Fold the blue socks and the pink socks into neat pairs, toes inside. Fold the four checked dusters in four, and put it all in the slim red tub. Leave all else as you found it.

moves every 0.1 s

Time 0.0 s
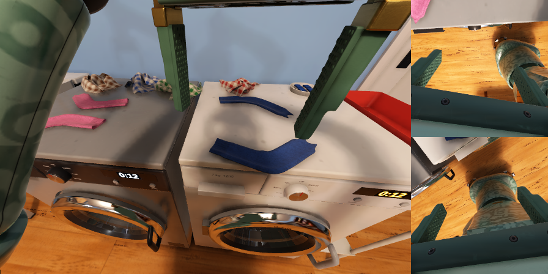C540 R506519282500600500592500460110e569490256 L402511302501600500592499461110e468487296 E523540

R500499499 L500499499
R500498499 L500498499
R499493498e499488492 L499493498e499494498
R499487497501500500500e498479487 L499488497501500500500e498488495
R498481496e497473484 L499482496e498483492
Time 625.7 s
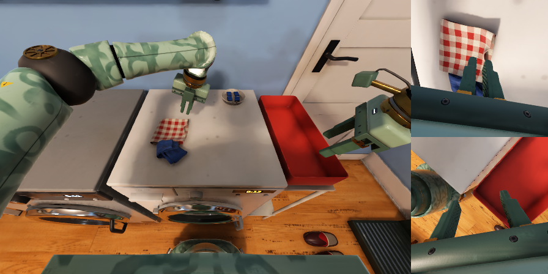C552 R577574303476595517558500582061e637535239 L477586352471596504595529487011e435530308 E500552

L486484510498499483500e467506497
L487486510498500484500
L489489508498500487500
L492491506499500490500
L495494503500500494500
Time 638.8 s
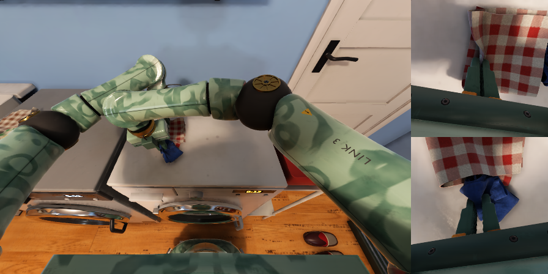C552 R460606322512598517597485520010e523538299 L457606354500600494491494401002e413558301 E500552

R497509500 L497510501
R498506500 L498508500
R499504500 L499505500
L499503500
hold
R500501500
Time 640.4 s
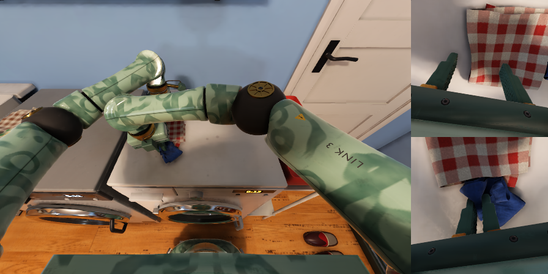C552 R459608322512598517597485520010e522540299 L456602358500600494491494401065e415556302 E500552

L500481500
hold
L500500500
hold
R500500499501500500500 L501501499500500500504
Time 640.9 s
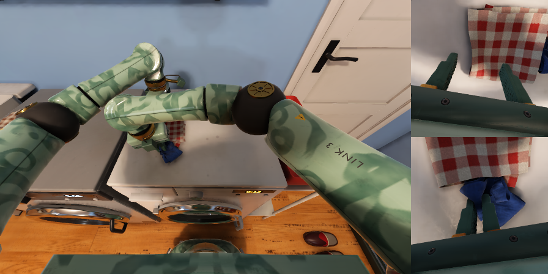C552 R459608322512598517597485520010e522540299 L456599358500600494491494401065e415553303 E500552

R500499499507501500500 L504507497501498500500e500509499
R501499500512501500500 L507515495501496500500
R501498500512501500500 L506516495501496500500
R500498500508501500500 L505513496501497500500
R500499499504501500500 L503511498
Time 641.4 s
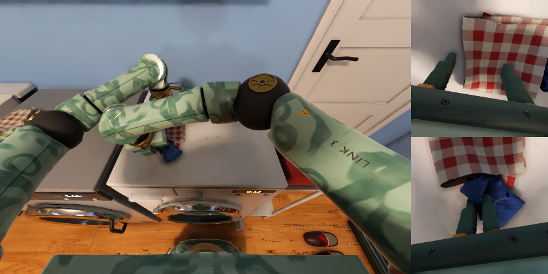C551 R459607322512594533597482516010e522537299 L459605356500600496496496400069e415558301 E500552

L501510499
L500509499
L500508500
L500506500
L500505499
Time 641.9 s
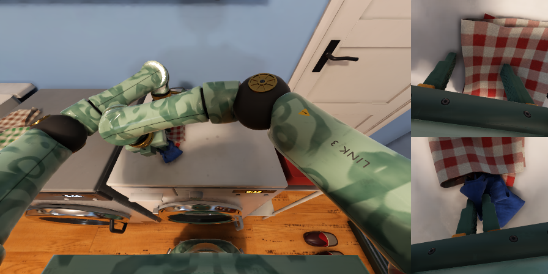C552 R459607322512594533597482515010e522536299 L459610356500600496496496400069e415560301 E500552

hold
hold
L500502497500500500493
L500502495499500500485
L500502494
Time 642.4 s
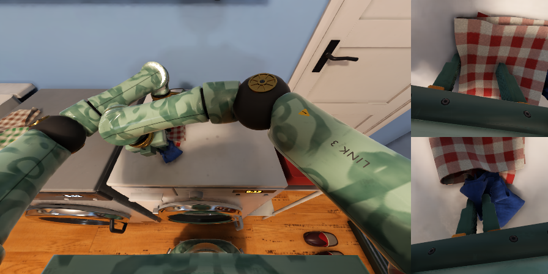C551 R459607322512594533597482515010e522536299 L459610355500600496496496400055e414561301 E500552

L500502495499500501490
R500500500 L500502494499500500490
L499502495499500500493
L499502494
L500502494499500500490
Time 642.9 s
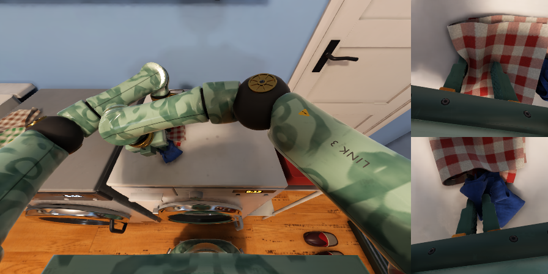C551 R459607322512594533597482515010e522536299 L459610353500600495496495400030e413561300 E500552

L500502494498500500500
L500502494498500500490
L500501494498500500490
L500502495497500500493
L500502494497500500500
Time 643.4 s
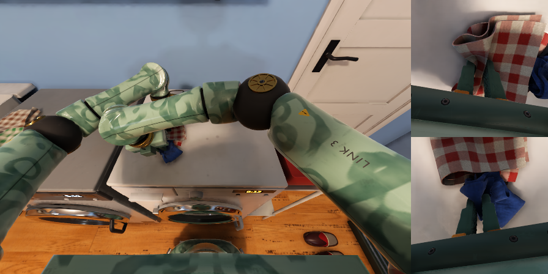C551 R459607322512594533597482515010e522536299 L459610350500600490496490401015e413560300 E500552

L500501494497500500500
hold
hold
hold
L500501498499500500493
L500501497499500500493
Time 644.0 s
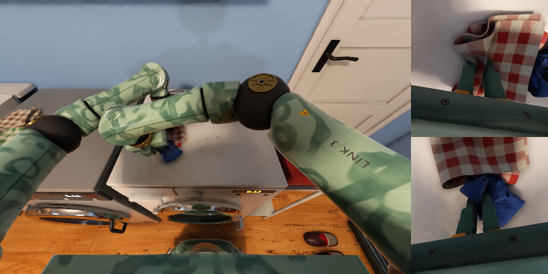C551 R459607322512594533597482515010e522536299 L459610349500599488496488401013e413560300 E500552

L500501496500500500494
L500502496
hold
hold
hold
R500497500 L499498499
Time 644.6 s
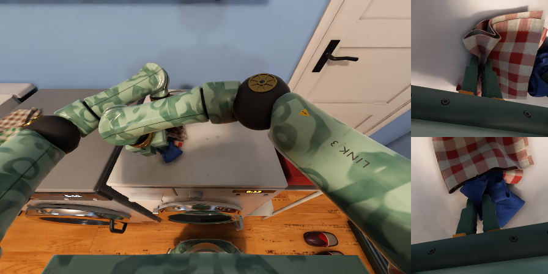C551 R459607322512594533597482515010e522536299 L459609348500599488496488401008e412560300 E500552

R500493500 L499494498
R500489500 L500489499
R500486499501500500500 L500485499
R500485499 L500483499
R500485499 L500484499
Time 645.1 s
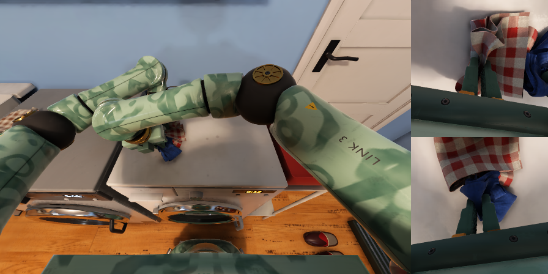C552 R459602322512593534597482515010e522533299 L459605348500599488496488401006e411556300 E500552

R500486500 L501484500
R501486500 L500484500
R501487499 L500485500
R500489499 L500488499
R500492500 L500491499
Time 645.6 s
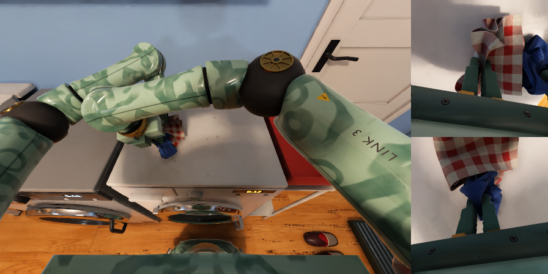C552 R459595322512593534597482515010e523528299 L459597348500599488496488401006e410551301 E500552

R500495500 L500494499
R500497500
hold
hold
hold
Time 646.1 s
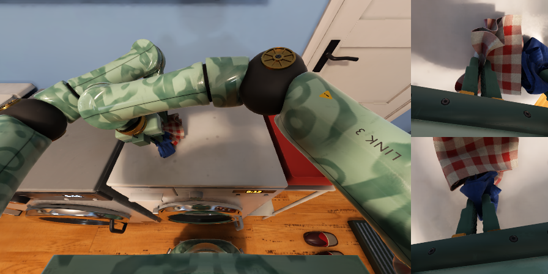C552 R459593322512593534597482515010e523528299 L459595348500599488496488401006e410550302 E500552

R500491499 L500491500
R500483499 L500482500
R501479499 L500478499
R501481499 L501480499
R500488499 L501488500
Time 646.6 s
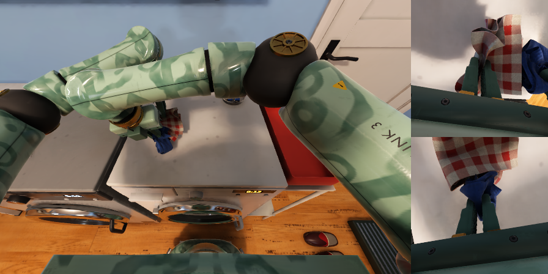C551 R459586322512593534597482515010e524523298 L459587348500599488496488401006e410545302 E500552

L500495500
hold
hold
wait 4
B501494498
B502484494
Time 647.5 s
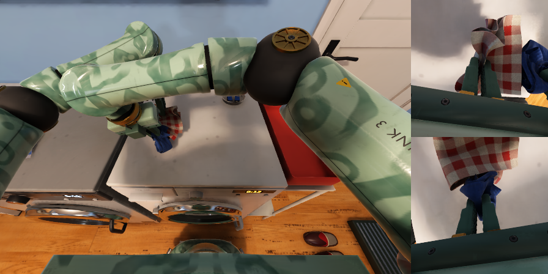C551 R459585322512593534597482515010e524522298 L459586348500599488496488401006e411544303 E500552

B502472489
B503461484
L503499499500500501500 B504452481
B505445479
B505439477
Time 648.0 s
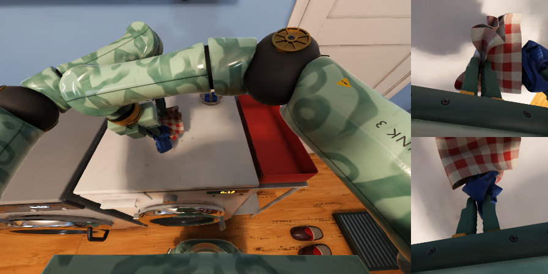C552 R459585322512593534597482515010e524522298 L459586348500599488497488401006e410544302 E500552

B505435475
B505433474
B505433474
B505436475
B505440476
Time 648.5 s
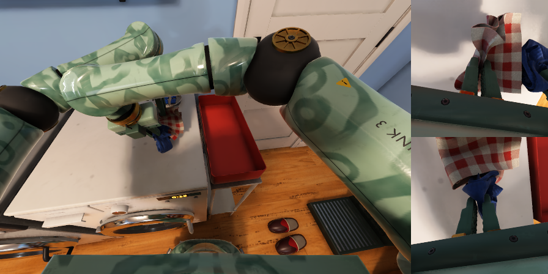C552 R459585322512593534597482515010e523522298 L459586348500599488497488401006e410544302 E500552

B505447479
B504456483
B503465486
B502475490
B501487495
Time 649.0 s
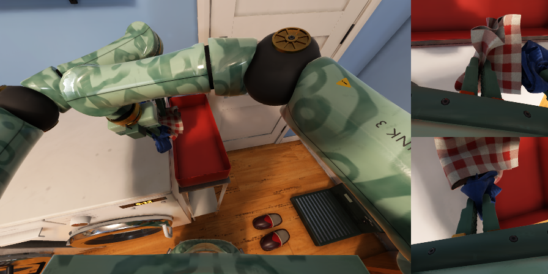C552 R458585322512593534597482515010e523522298 L459586348499599488497488401006e409544302 E500552

hold
hold
hold
hold
hold
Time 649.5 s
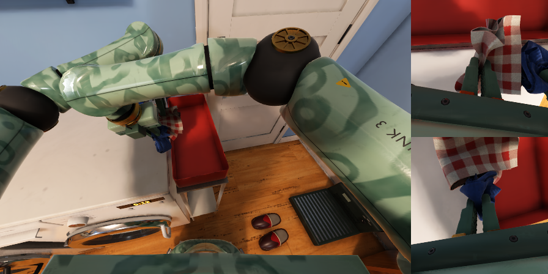C552 R459585322512593534597482515010e523522298 L459586348500599488497488401006e410544302 E500552

hold
R501500499 L501500499
R507500499500499500500 L506500499500499500500
R514501499500498500500 L512501499500498500500
R522503500500497500500 L518503499500496500500
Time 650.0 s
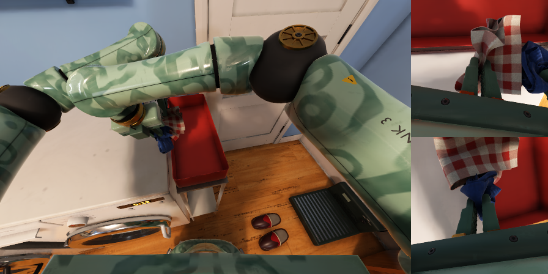C552 R461585322512593534597482517010e527522299 L460586348500599488498488401006e412544303 E500552

R527504500500496500500 L523504498500495500500
R529504499500495500500 L524505498500495500500
R529504499500495500500 L525504498500495500500
R529505498500495499500 L525505498500495500500
R529505499500496499500 L525504498500495500500
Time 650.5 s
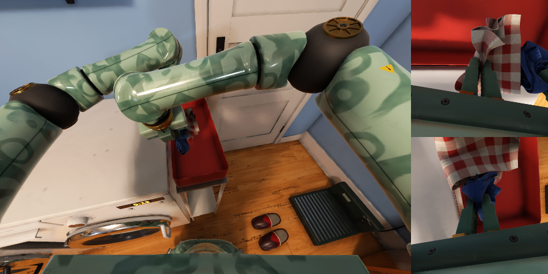C552 R476588322508593535595482526010e543521305 L474589347501599488507488401006e420545306 E500552

R529505499500496500500 L524505498500495500500
R529504499500495500500 L524504498500495500500
R529504499500495499500 L525505497500495499500
R527506499500495499500e530509503 L523506498501495500500
R520514499e523515503 L517513499
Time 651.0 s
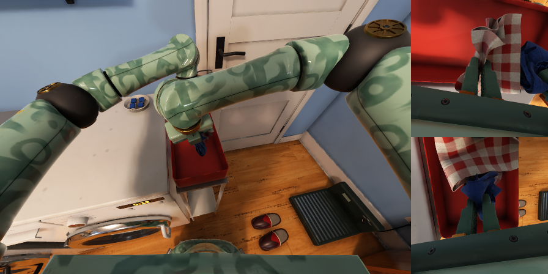C551 R491591321505593536592482535010e559523307 L486592346502599488517488402006e430545307 E500552

R512522500500499500500e511517502 L510521499500498500500
R505526500 L505526499
R503528499 L502529499
R502529499 L502529499
R501529499 L501529499
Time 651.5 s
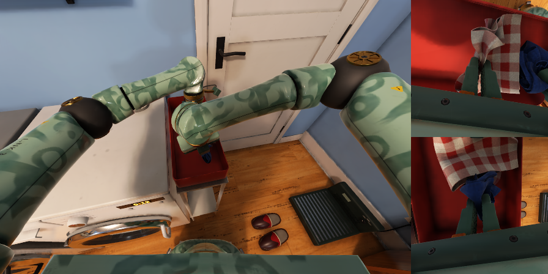C552 R495605321505593535592482535010e562533308 L490606346502599488518488402006e433554306 E500552

R497528498 L497528498
R493526498 L494527497
R491523498 L491524497
R491518498 L491519498
R492513498 L492513498
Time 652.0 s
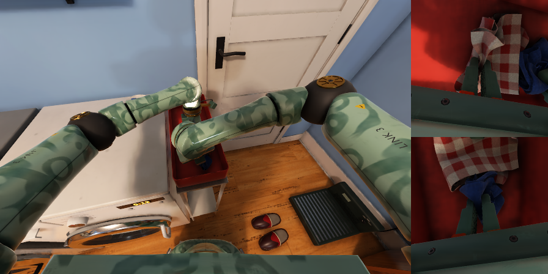C552 R492618320505593536592482535010e557543308 L487620345502599488518488402006e432562304 E500552

R494508498 L494508498
R497504498 L497504499
hold
hold
hold
hold
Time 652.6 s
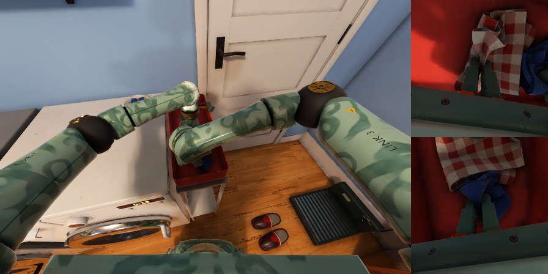C552 R490621320505593536592482536010e556545307 L485622345502599488518488402006e430563303 E500552

R499502499498499502500 L499502499
R497505499496498503500 L497505498
R496507499495498504500 L496507498
R496506499496499504500 L496506498
R498503499498499503500
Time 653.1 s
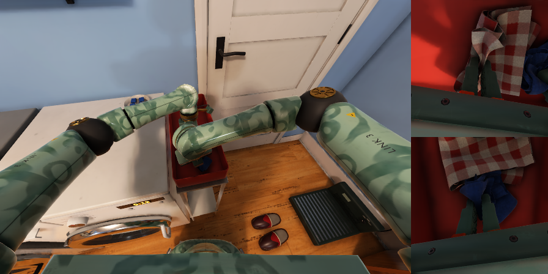C552 R489623320500595530592488538010e558548307 L484624345502599488518488402006e429565302 E500552

L499501499
R500500499
hold
hold
R500502500499500500500 L500501499
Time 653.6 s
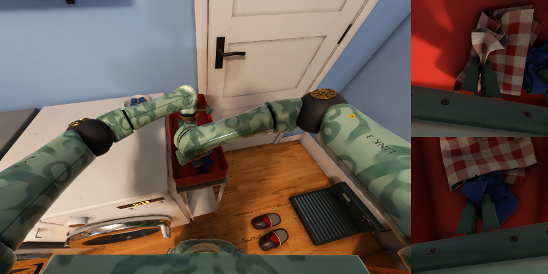C552 R489624319498596529592490539009e559549307 L483625345502599488518488402006e429565302 E500552

R500503499 L500503499
hold
hold
R500500500
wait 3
L501502500
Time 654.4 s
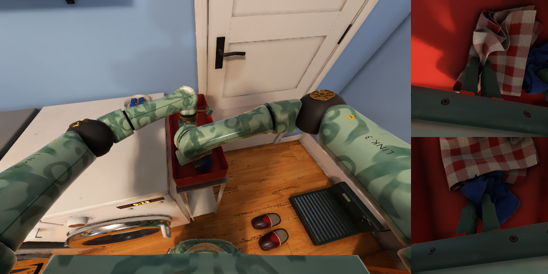C552 R489625319498596529592490539009e559549307 L483626345502599488518488402006e429565302 E500552

L501503500
hold
L500501499
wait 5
R500502499 L500502499
R500503499 L500504499
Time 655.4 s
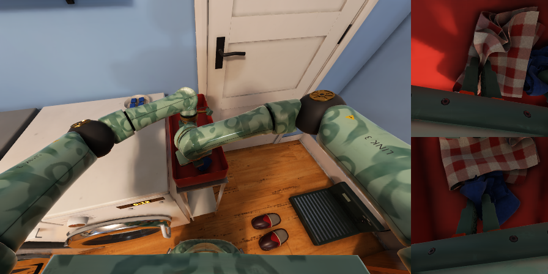C551 R489625319498596529592490539009e559550307 L483627345502599488518488402007e429566302 E500552

hold
R500501500
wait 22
R497500499 L497501499
R493499499 L493499498
R490498499 L491498498
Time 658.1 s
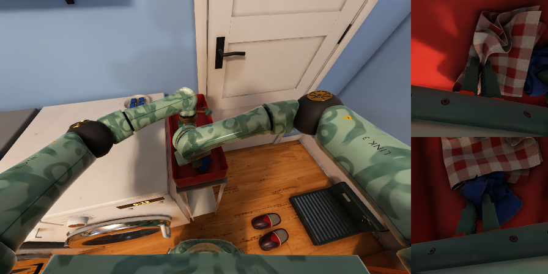C552 R487625319498596529592490539009e557550307 L482627344502599488518488402006e428566302 E500552

R490498499 L492498498
R494498499 L495498498
R498499500 L498499499
hold
hold
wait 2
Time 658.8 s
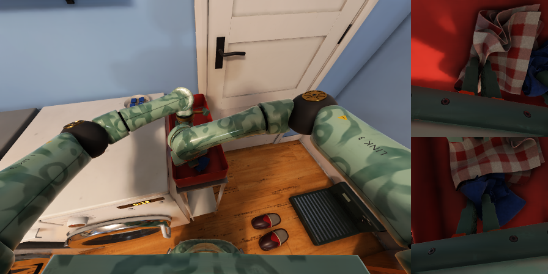C552 R485624319498596529592490539009e555550307 L480626344502599488518488402006e426566301 E500552

hold
R498500499500500501510 L499500503501500500507
R496500498 L498500506502500500521
R495500498 L498500507503500500500
R496500498500499501510 L499499506503500501513
R496499497 L499499506502500501500
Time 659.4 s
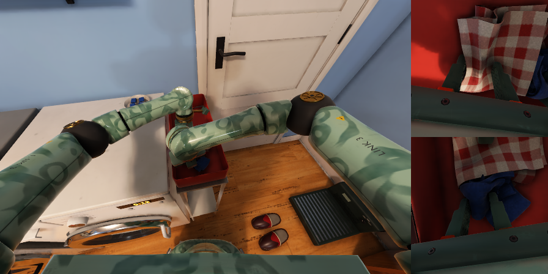C552 R483625319497596529591491539030e554550307 L479626347502600492518491402040e426566301 E500552

R496499497499500501510 L499500507502500501514
R495500497499500501500 L498500507503500500500
R496500498499500501510 L498499507503500500514
R496500498 L498499507503500500500
R496500498500500501500 L499500507502500501500
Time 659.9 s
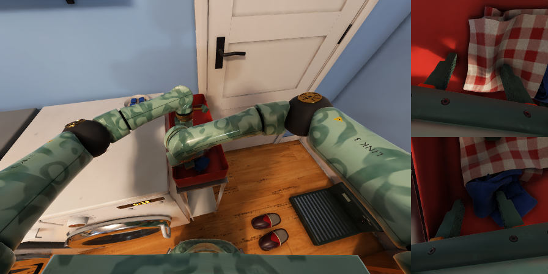C552 R481624318495596527592493540050e553551306 L479626350501600495518495402068e427565302 E500552

L499500504
R499499499 L500499501501500500500
hold
L500500499
hold
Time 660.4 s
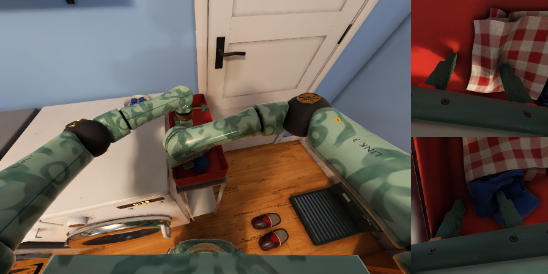C552 R480624317495596527592494540050e553551306 L478626352501600497518497402068e427565302 E500552

hold
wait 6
R500492499 L501491499
R500483499 L501481500
R500473498 L500471501
R501468498 L499465500
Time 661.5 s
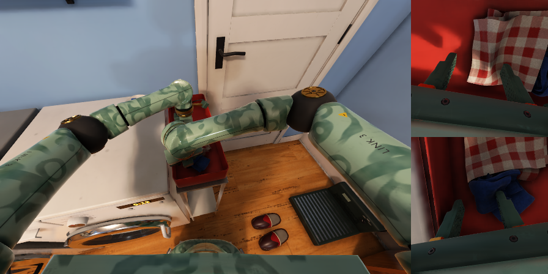C552 R480618317494596527592494540050e553546307 L479619352501600498518497402068e426562303 E500552

R501465497500499500500 L499462500
R502465497 L499462500499500500497
R511471498499499499500 L493469500499497500497
R521476500498499499503 L487475499500493500500
R528481500497499499500 L482481498500490501500
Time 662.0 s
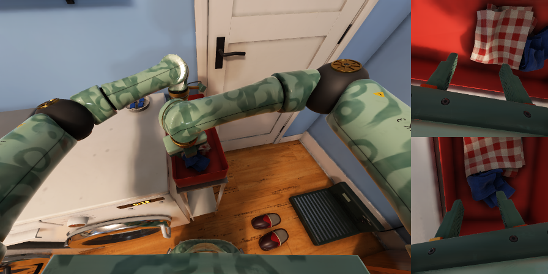C552 R485602316494596526591494541053e559535308 L476602352501600498523497403065e421552305 E500552

R533483500496499499500 L479483497500488501497
R534484500496499499500e534493496 L478484497500488501500
R534485500496498498503 L478484497500489500500
R534485501497498498500 L478484497500489500500
R535484501497498498500 L477484497500488501496
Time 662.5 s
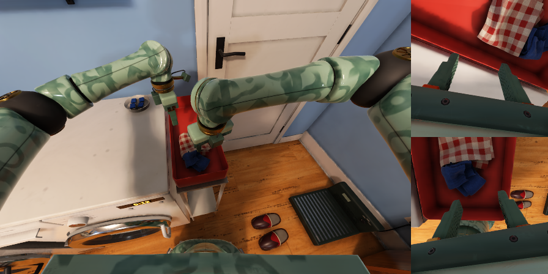C552 R502594317495598520590495544056e577530306 L464594351501600499543498410062e411546302 E500552

R534485500496499499500 L478483497500488501500
R534485500496499499503 L479484497500488500500
R534484500497498498500 L478484497501488500500
R534484501497498498500 L478484497501489501497e484492493
R530486500497499499500 L480486497500490501500
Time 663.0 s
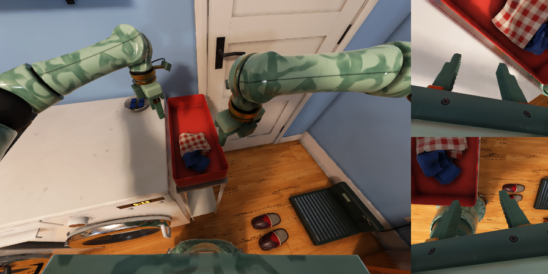C551 R520585317497599514588496547059e594525299 L452585349500600500562500421055e401540299 E500552

R526489500497499499500 L484488498500491500500
R518491500 L488491499500494500500
R512494500498500499500 L492494498500496500500
R506497500499500499500 L496497499
hold
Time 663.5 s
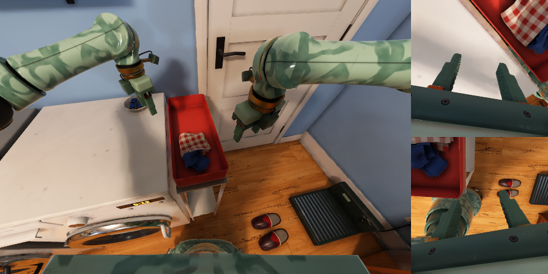C552 R529581317498599510588497548059e601523294 L447581348501600500570500428055e397537296 E500552

hold
L500499499
hold
B500502500
B499506501
B498510501
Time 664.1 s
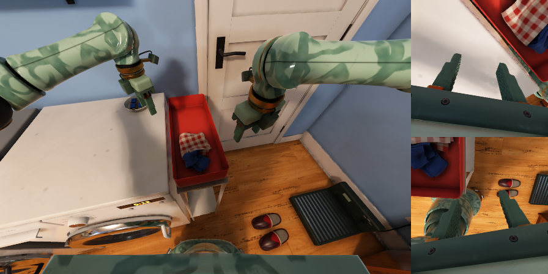C552 R529581317498599510588497548059e600523294 L446581348500600500570500428055e396537296 E500552

B498515502
B498519502
B497523503
B496526503
B496531504
